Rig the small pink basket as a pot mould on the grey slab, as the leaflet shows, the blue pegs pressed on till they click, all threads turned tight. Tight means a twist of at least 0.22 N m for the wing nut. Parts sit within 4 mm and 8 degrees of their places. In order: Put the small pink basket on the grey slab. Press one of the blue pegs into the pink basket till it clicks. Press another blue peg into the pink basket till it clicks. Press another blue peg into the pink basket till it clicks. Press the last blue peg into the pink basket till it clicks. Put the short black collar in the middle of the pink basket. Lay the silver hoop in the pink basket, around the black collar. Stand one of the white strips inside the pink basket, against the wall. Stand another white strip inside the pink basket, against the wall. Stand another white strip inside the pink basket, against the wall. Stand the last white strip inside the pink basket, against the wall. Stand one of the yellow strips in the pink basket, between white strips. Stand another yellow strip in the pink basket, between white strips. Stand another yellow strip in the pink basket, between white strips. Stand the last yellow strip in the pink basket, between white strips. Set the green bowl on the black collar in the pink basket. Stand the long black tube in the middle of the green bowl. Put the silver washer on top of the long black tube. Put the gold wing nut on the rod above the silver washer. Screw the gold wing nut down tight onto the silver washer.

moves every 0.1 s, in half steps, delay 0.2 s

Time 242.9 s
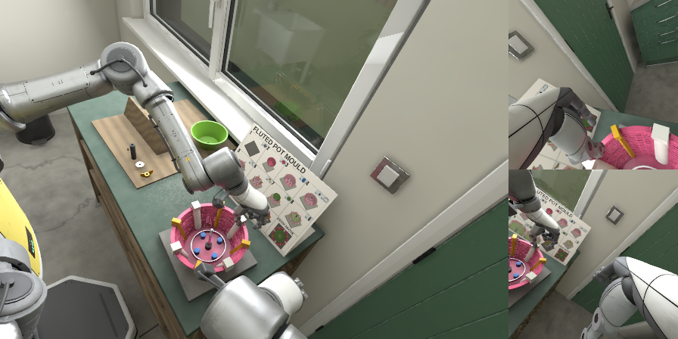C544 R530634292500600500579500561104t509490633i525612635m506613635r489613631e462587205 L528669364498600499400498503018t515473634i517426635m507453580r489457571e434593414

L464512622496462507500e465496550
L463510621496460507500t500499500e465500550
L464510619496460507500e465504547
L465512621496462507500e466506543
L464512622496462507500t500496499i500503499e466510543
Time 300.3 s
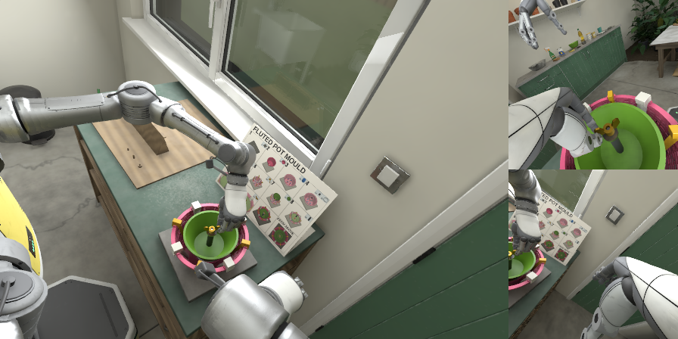C544 R530634293500600500579500561104t509490633i525612635m506613635r489613631e462587205 L510680363483598489477507597000t517460633i518442635m507451568r489453560e435623425

Lt498512500i498487500m500502505r500503506
L497498500t498512501i498487501m500501508r500503507
Li499491501m500500505r500502507
Lm500500503
Lm500500502r500500503
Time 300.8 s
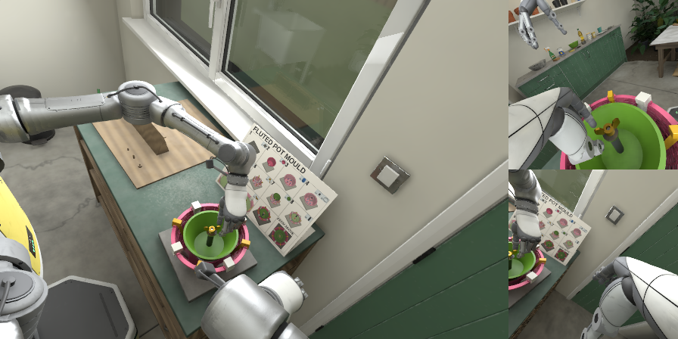C544 R530634293500600500579500561104t509490633i525612635m506613635r489613631e462587205 L510679362483598489477507597016t515472634i516427635m507453575r489456567e435623425

Lm500500502
Lm500500502r500500501
L490496501503500494500t500501500i500498500m500500502
L482496501507500490500i500499500m500500502
L479494501507500487500t500503500i500497500m500500502
L477494502507500487500t500501500i500499500
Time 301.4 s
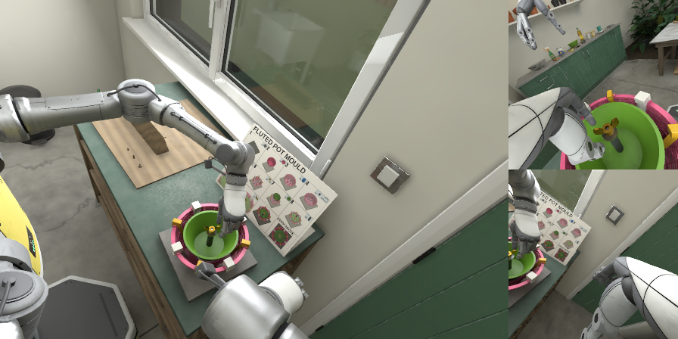C544 R530634293500600500579500561104t509490633i525612635m506613635r489613631e462587205 L509679363485598490477506597020t514475634i516424636m507453578r489457571e434622426

L477494502507498487500t500504500i500496500
L477496499507498487500t500501500i500499500e482474519
L479496501506500489500t500504500i500496500
L480496502506500492500
L475498499503494494500
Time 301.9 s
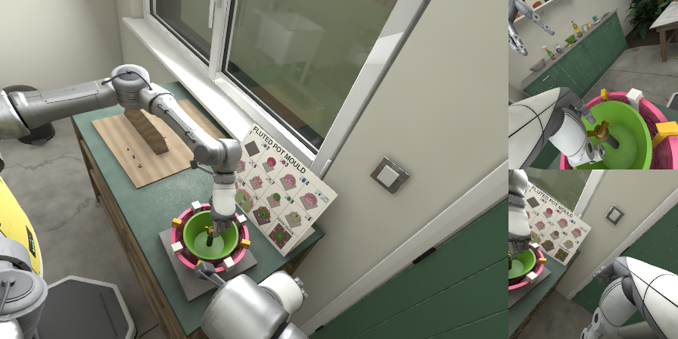C544 R530634293500600500579500561104t509490633i525612635m506613635r489613631e462587205 L504679363497600498476501597025t514478634i517420636m507453580r489457571e429616433

L470498501501488499500
L476498501499492501500t500501500
hold
hold
hold
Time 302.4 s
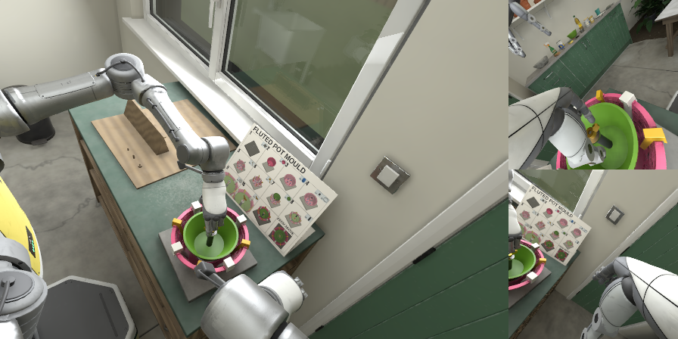C544 R530634293500600500579500561104t509490633i525612635m506613635r489613631e462587205 L499678363500600500471500596029t513481634i516418636m507453580r489457571e424611437

L481498518501488499500
L468498536501476499500e461462531
L480496546500472497500e465468527
L506498544500472500500e480482514
L532500528500472500500i500505500
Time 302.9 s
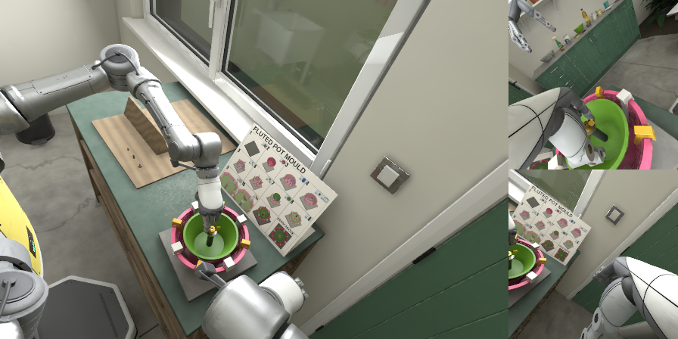C544 R530634293500600500579500561104t509490633i525612635m506613635r489613631e462587205 L495678368500600500460500592031t513481634i516414636m507453580r489457571e420607441

L547500506500472500500
L542500477501472499500i498502499
L524500453501472499500
L495500445501470499500i498496500
L468498448501472499500i499496500
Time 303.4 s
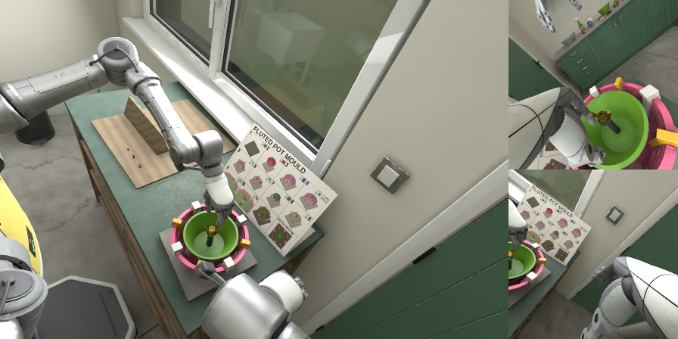C544 R530634293500600500579500561104t509490633i525612635m506613635r489613631e462587205 L504679370500600500438500578027t513481634i517422635m507453580r489457571e420602439

L444498467501474499500i500496500
L435500490499472499500
L447500520497472500500
L468500539497472500500
L496500542500472500500i501504501
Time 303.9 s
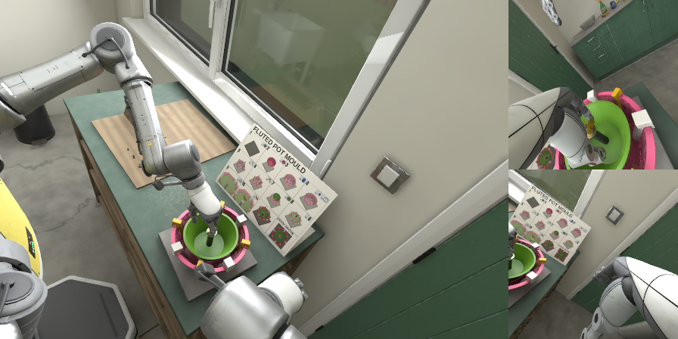C544 R530634293500600500579500561104t509490633i525612635m506613635r489613631e462587205 L494679361500600501419500559031t513481634i515414635m507453580r489457571e419591435

L522502537500472500500i500505501
L542500518500472500500i499504500e519506485
L548500493500472500500e538510467
L538500464500472500500e545516460
L517500445500472500500i499495500e545514455
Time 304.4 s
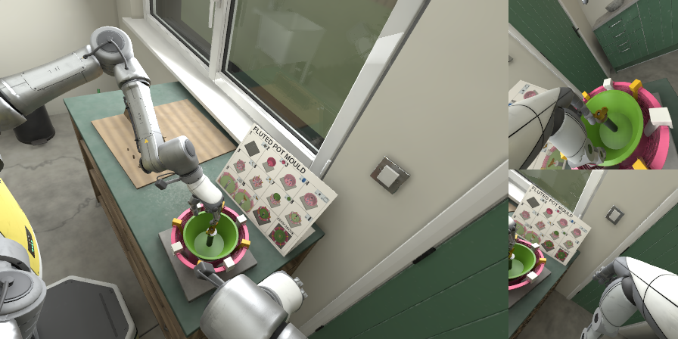C544 R530634293500600500579500561104t509490633i525612635m506613635r489613631e462587205 L498679369500600500407500536027t513481634i517422635m507453580r489457571e416596440

L489498442501472499500
L462498448501472499500i500497500
L447498473501474499500
L443498498500474500500
L458500526500472500500
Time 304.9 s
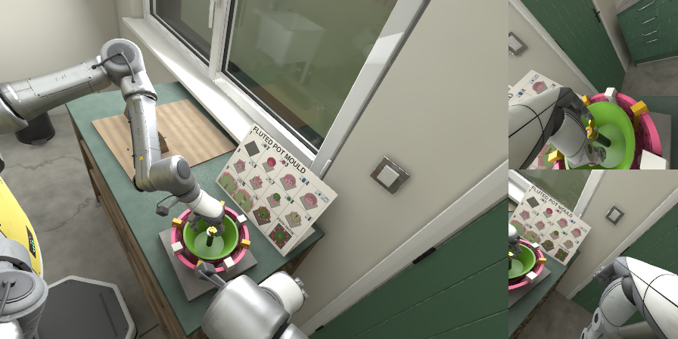C544 R530634293500600500579500561104t509490633i525612635m506613635r489613631e462587205 L498679357500600500400500509031t513481634i515415635m507453580r489457571e426598431

L479500542501472501500i500504500
L509500544501472501500i500504500e499494499
L533500535501472501500i499503500e512496483
L549500508501472501500e531500460
L550500480500472500500i498497501e543504443
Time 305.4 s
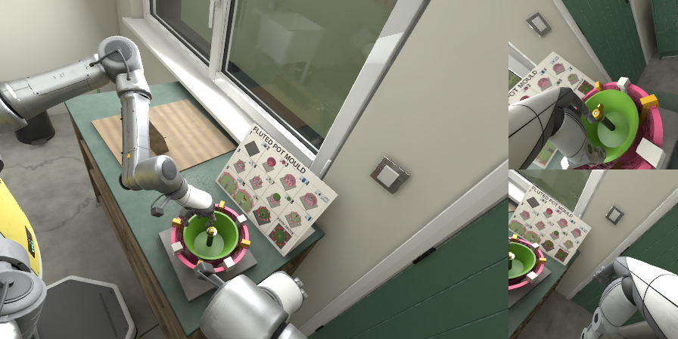C544 R530634293500600500579500561104t509490633i525612635m506613635r489613631e462587205 L493679364500600500401500484028t513481634i517421635m507453580r489457571e424598433

L534500454500472500500i499496501e547504431
L512498439501472499500i499497500e545500425
L483498442501474499500i500498500
L460498458501474499500
L450498484500472500500i501502500
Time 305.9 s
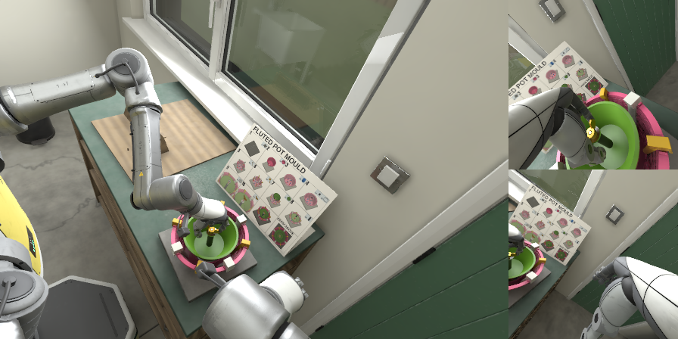C544 R530634293500600500579500561104t509490633i525612635m506613635r489613631e462587205 L502680356499600500409500458030t513481634i515416636m507453580r489457571e433598419

L450498511500472500500i501504499
L469498534500474500500i501505499
L494500547501472501500i500504499
L522500540501472501500e505500490
L545500527501472501500i499498500e515508475
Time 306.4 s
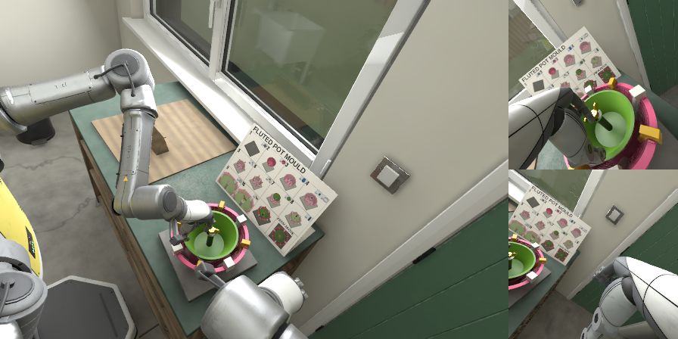C544 R530634293500600500579500561104t509490633i525612635m506613635r489613631e462587205 L493679357500600500423500436029t513481634i517419635m507453580r489457571e435597415

L554500499500472500500i499495501e525514454
L550500472500472500500e532516434
L530498450500472500500i499496500e532514423
L503498442501474499500
L477496453501474499500i500501500
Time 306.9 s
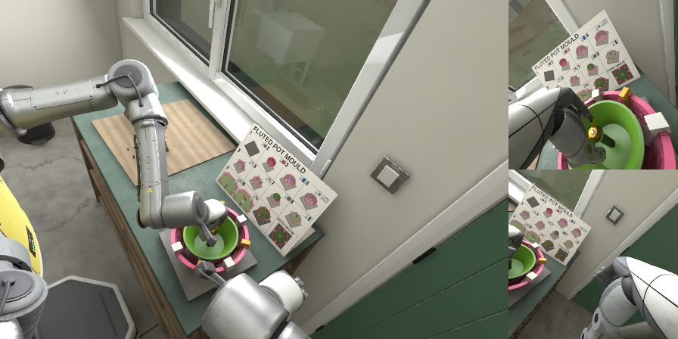C544 R530634293500600500579500561104t509490633i525612635m506613635r489613631e462587205 L505680357499600500443499418030t513481634i516417636m507453580r489457571e439599407

L460496472501474499500i501503500
L462498492501480499500i501505500
L472498505500486500500i500505500
L484498507i500506500
hold
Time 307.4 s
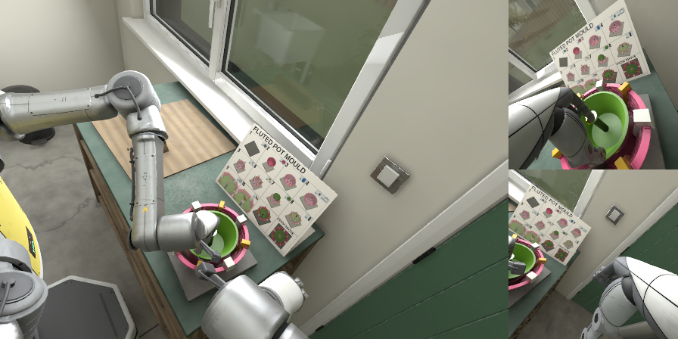C544 R530634293500600500579500561104t509490633i525612635m506613635r489613631e462587205 L499680349500600500463500407031t513481634i517414636m507453580r489457571e443600395

hold
L493498501500498500500i498502499
Li497500499
L497500503
Li497498500
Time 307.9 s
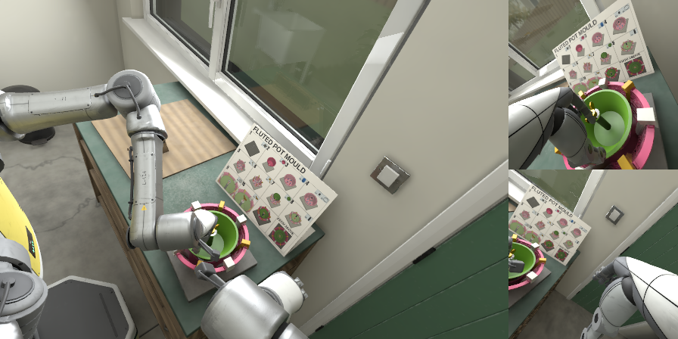C544 R530634293500600500579500561104t509490633i525612635m506613635r489613631e462587205 L498680350500600500465500406028t513481634i518421635m507453580r489457571e443600396

Li498497500
L496494501t500498500i499498501
L497480503500498500500
L503472509500496500500t500497500i500502501
L509478524500496500500t500497500i500503500
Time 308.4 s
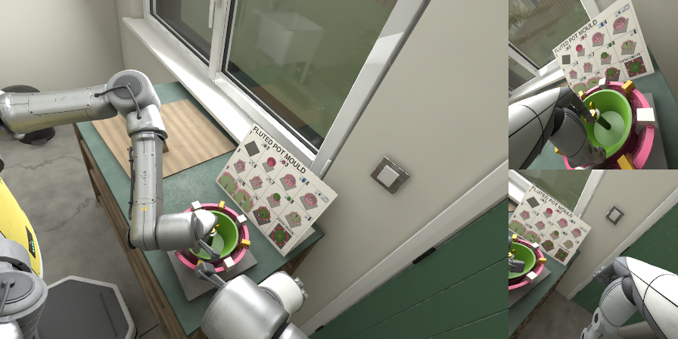C544 R530634293500600500579500561104t509490633i525612635m506613635r489613631e462587205 L498679350499600500465500406027t513480634i516420635m507453580r489457571e443600396

L514488539500496500500t501488498i502511498m500500499r500500499
L518496546499496499500t502476494i503522494m500500497r500500497
L519502543499496499500t502476493i503523493m500500496
L512510530t499507502i499493502m499500502r500500502
L504516516t498513505i498486505r500500503
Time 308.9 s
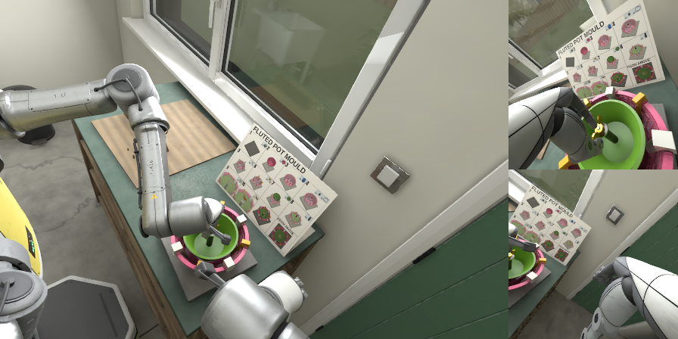C544 R530634293500600500579500561104t509490633i525612635m506613635r489613631e462587205 L502675358500600499469499405001t517463631i518438632m507453578r489457569e441598400

L500516506t498512504m500500502
L500518503i498489503m500499501
Li499496501e503502492
L497500500i499499500
hold
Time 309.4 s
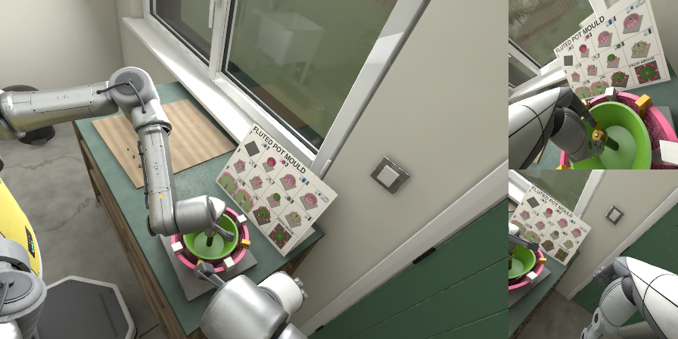C544 R530634293500600500579500561104t509490633i525612635m506613635r489613631e462587205 L504680361500600500469500405014t515471634i516428636m507453580r489457571e441601402

hold
hold
L496498501500510500500
L496498501501522499500
L496498501501526499500
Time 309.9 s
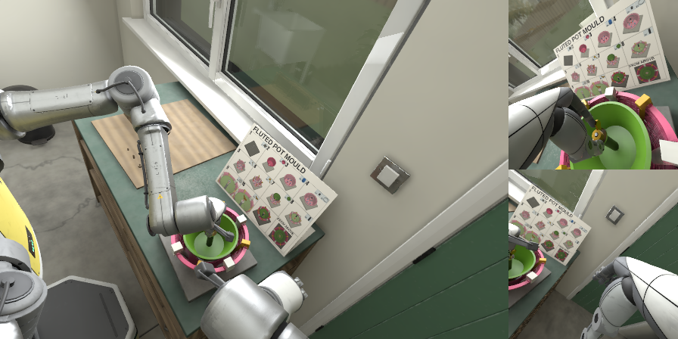C544 R530634293500600500579500561104t509490633i525612635m506613635r489613631e462587205 L504680361500600500468500405014t515470634i516428636m507453581r489457571e441600402

L496498501500528500500
L497498500500528500500
L497498500500526500500
L496498501500526500500
L496498501499528499500
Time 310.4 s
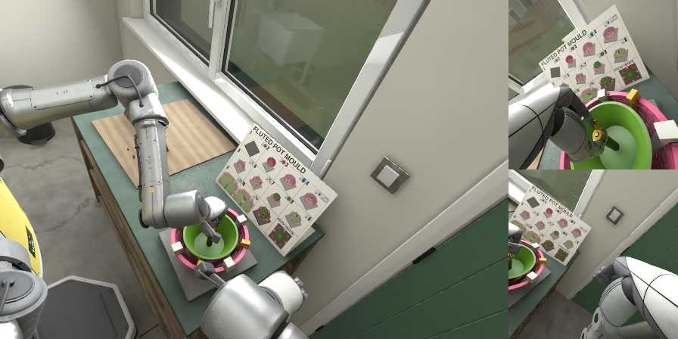C544 R530634293500600500579500561104t509490633i525612635m506613635r489613631e462587205 L504680361500600501446501416015t515471634i516427636m507453581r489457571e439599407

L496498501499528499500i500501500
L496498501500528500500
L499498501500528500500e490498521
L497498500497528500500
L496498501497526500500
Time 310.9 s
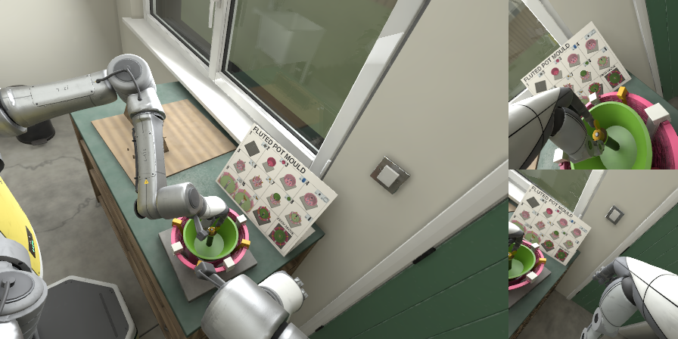C544 R530634293500600500579500561104t509490633i525612635m506613635r489613631e462587205 L504680361500600501426501433015t515471634i516428636m507453581r489457571e437599413

L497498503500526500500
L499498501500528500500i501501499
L497498500499528499500
L496498501499528499500e487500524
L497498503500528500500i500501500
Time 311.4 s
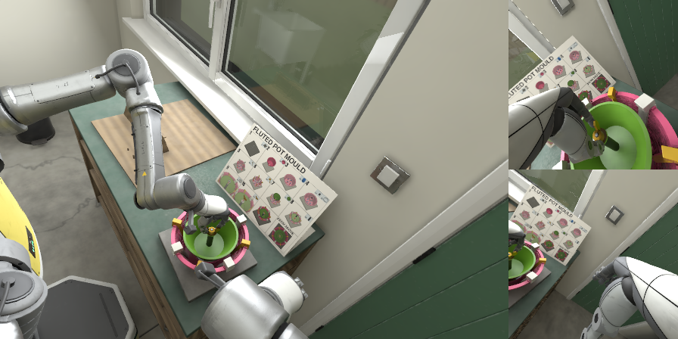C544 R530634293500600500579500561104t509490633i525612635m506613635r489613631e462587205 L504680361500600501411500455015t515471634i516428635m507453581r489457571e433599420

L499498501500526500500t500497500i500502500m500500499
L497498503499526499500t501492498i501507498m500501497r500500498
L497498503499528499500t501487497i501511497m500500496r500500497
L497498503499528501500t501490497i501508498r500500497
L499498501499528501500t500494499i500504500m500500497r500500497
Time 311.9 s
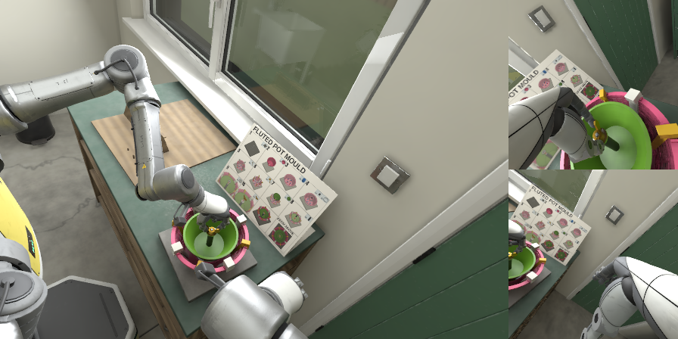C544 R530634293500600500579500561104t509490633i525612635m506613635r489613631e462587205 L504680361501600500402501479012t515469634i517430635m507453579r489456570e430600426

L500498500499526499500t500497499i500500501m500500497r500500497
L499498501499520499500t499499500i500499500m500500497r500500497
L499498501500514500500t499500500i500498500m500500497r500499497e496496504
L499498501500510500500i500498500m500500499r500499499
L499498501500508500500t500501500i500498500m500500501r500499501
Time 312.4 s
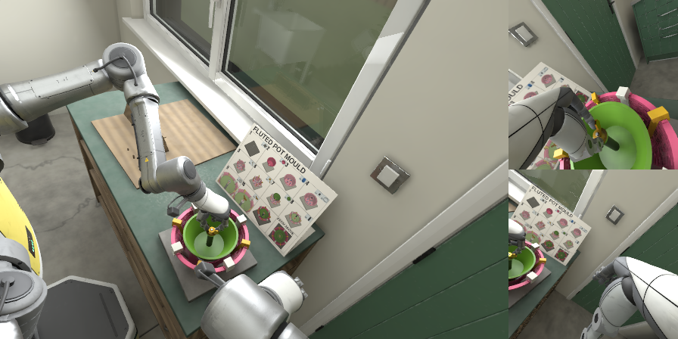C544 R530634293500600500579500561104t509490633i525612635m506613635r489613631e462587205 L503680361500600500400500501008t516467633i517432634m507453574r489456566e427601431

L499498501500508500500t500502500m500500503r500500502
L497498503500508500500i500499500r500501503
L497498503500510500500m500500503
L497498503499510499500t500498500i500503500m500500501
L497498503499508499500t500494499i501507499m500500498r500499498
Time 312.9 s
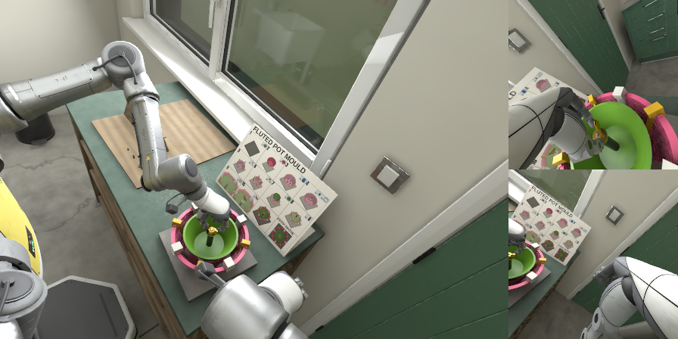C544 R530634293500600500579500561104t509490633i525612635m506613635r489613631e462587205 L504680361500600501400500510011t516468633i517429635m507453575r489456567e426600431

L499498501499508501500t500493499i501508499m500500497r500500497
L499500501499510501500t500496499i501505499m500500497r500500497
L499498501500510500500t500499500i500502500m500500497r500499497
L499498501500516500500t500498500i500501500r500499499
L499498501500522500500t500501500i500499500m500500501r500499501
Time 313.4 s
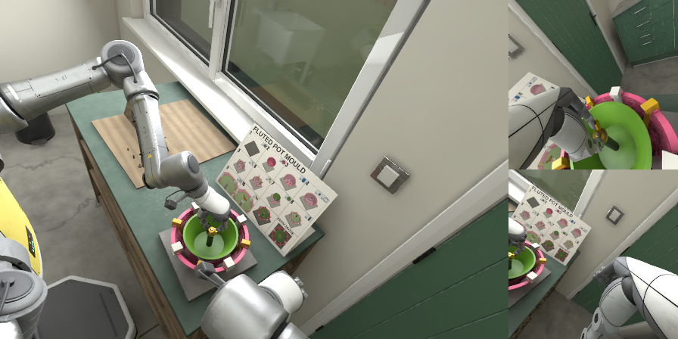C544 R530634293500600500579500561104t509490633i525612635m506613635r489613631e462587205 L503680361500600500402500519008t516467634i517432635m507453573r489456565e425600433

L499498501500520500500m500500503r500500502
L499498501500514500500t500501500i500499500r500501503
L499498501500510500500t500501500i500499500m500500503r500501503e500492497
L497498503500508500500m500500503e500494497
L497498503499508499500t500501500r500500502e499496499
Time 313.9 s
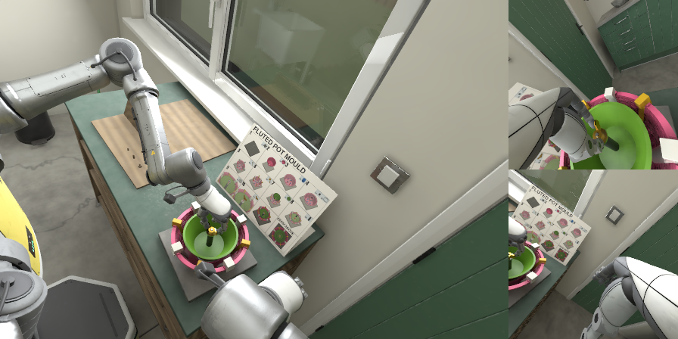C544 R530634293500600500579500561104t509490633i525612635m506613635r489613631e462587205 L504680361500600500406500534011t516468634i517430635m507453574r489456566e424599434

L498498504499510499500m499500502e500494497
L498498504500518500500
L499500501500524500500r500500501
L499500501500526500500m500500501
L498498504500528500500
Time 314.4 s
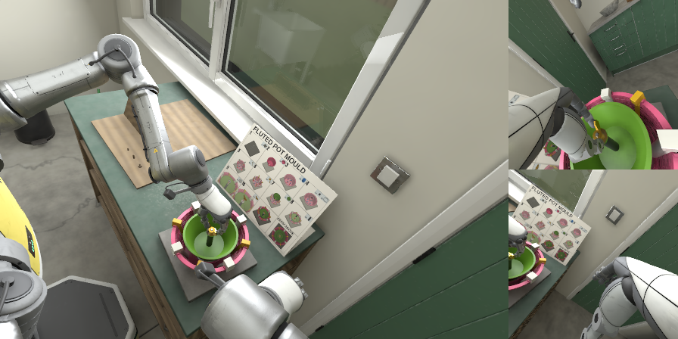C544 R530634293500600500579500561104t509490633i525612635m506613635r489613631e462587205 L503680361500600500411500545011t515468634i517429635m506453577r489456569e423597433

L498498504500528500500
L498498504500528500500t500499500i500502500m500500499r500500499
L500498503500528500500i500503500
L500498503501528499500m500499498r500500498
L500498503501528499500
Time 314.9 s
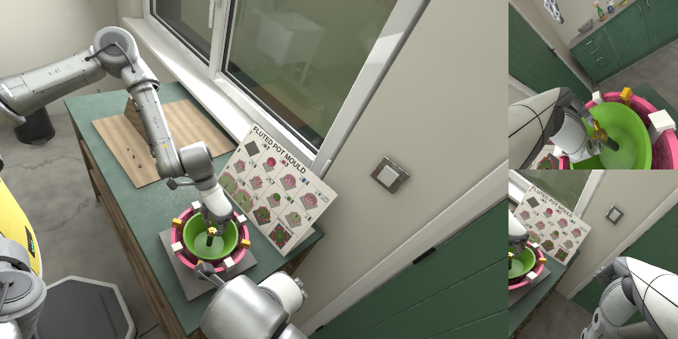C544 R530634293500600500579500561104t509490633i525612635m506613635r489613631e462587205 L503680361500600499426500567011t516468634i516428635m507453577r489456569e423591430

L500500503500526500500t499500500i500501499
L500498503500520500500m500500501
L500498503501514501500r500500501
L500498503501510501500t500501500
L500498503500510500500t499500500
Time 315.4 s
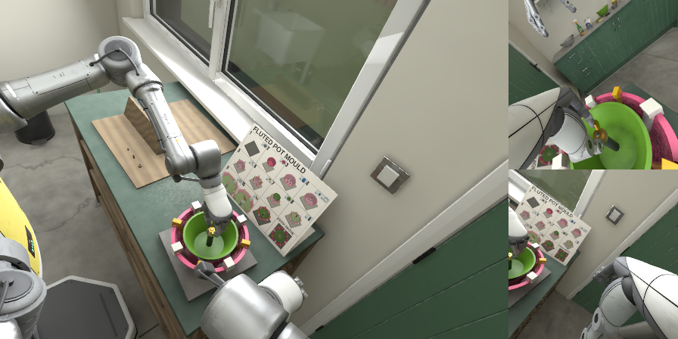C544 R530634293500600500579500561104t509490633i525612635m506613635r489613631e462587205 L503680361500600500442501581012t515468634i516429635m507453576r489456567e424598433

L500498503499510499500t500499500i501503500
L500498503500512500500t500498500i501504500m500500499r500500499
L500498503500518500500m500500497r500500498
L500498500500524500500t500499500
L500498500500520500500t499500500i500502499m500500499
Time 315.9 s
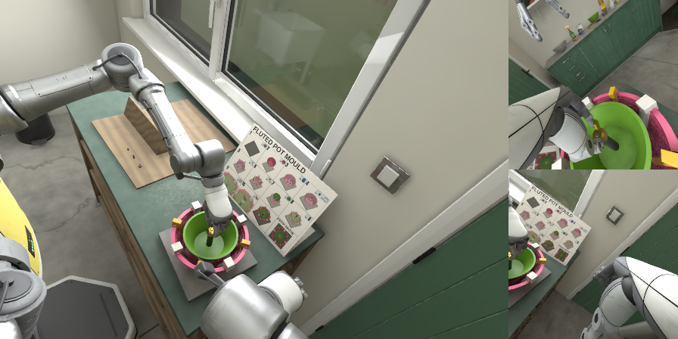C544 R530634293500600500579500561104t509490633i525612635m506613635r489613631e462587205 L503680361500600500450500587011t516468634i516428635m507453576r489456568e425603434

L501498501500514500500m500500501
L500498503500512500500t500501500i500501500r500500501
L500498503500510500500m500500502
L501498501500510500500m500500502r500500502
L501498501500510500500e509510492
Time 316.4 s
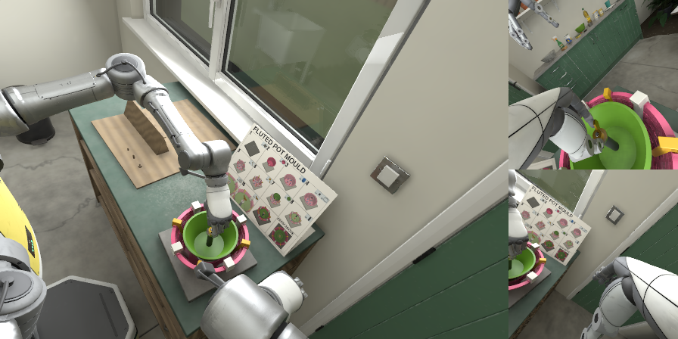C544 R530634293500600500579500561104t509490633i525612635m506613635r489613631e462587205 L503680361500600500463500593011t516468634i516428635m507453575r489456567e426610435

Lt500502500i501501499m500500502r500500502e504502493
hold
hold
Lt499500500i501503500
L500498500500500500500t500496499i501507499m500500499r500500499
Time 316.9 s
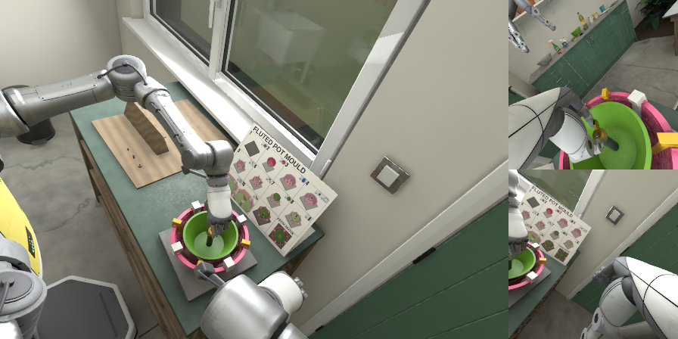C544 R530634293500600500579500561104t509490633i525612635m506613635r489613631e462587205 L503680361500600499467500595012t516468633i516428635m507453578r489456569e427611434

L500498500500490500500t500492498i501511497m500500497r500500497
L499498501501478499500t500493499i501510498m500500497
L497498500501470499500t500496500i501506499m500500497r500500497
L499498499500468500500t500498500i501502500m500500497r500500497
L499498499500476500500t500497500i500501500m500500497r500499497
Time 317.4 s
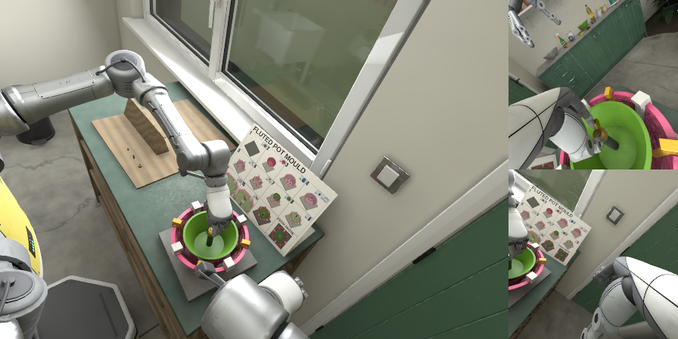C544 R530634293500600500579500561104t509490633i525612635m506613635r489613631e462587205 L503680362500600500456500590007t516466633i517432634m507453575r489456567e426607434

L496498498500488500500t500498500i500499501m500499499r500499499
L496500498500506500500t500499500m500500501r500500501
L497500500500520500500m499500503r500501503e508532503
L499498501500526500500m499500503r500501503
L497498500500528500500m500500503r500500503
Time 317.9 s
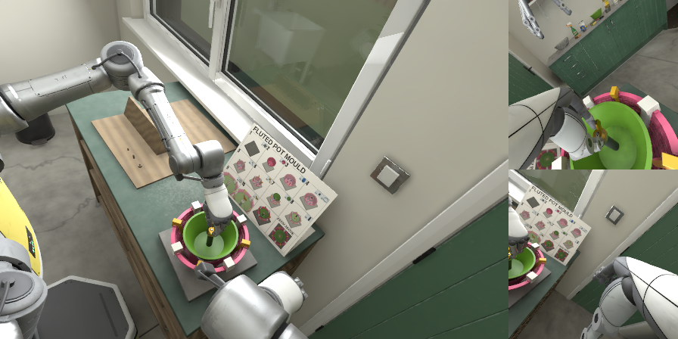C544 R530634293500600500579500561104t509490633i525612635m506613635r489613631e462587205 L503680361500600500448500585007t516466634i517432635m507453573r489455565e425601433

L499498501500530500500m500500503r500500502
L499498501500530500500t499504500i499498499
L499498501500528500500r500500501
L500498500500528500500m500500501r500500501
L500498500500530500500e518524481
